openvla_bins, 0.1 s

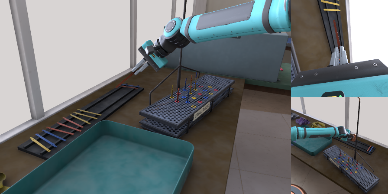R -36 -105 920, -68 53 50, -65 -76 -8, 5. Base. Camera 438, 2 -92 -39

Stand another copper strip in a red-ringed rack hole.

147 117 121 155 116 117 14 128 128 128
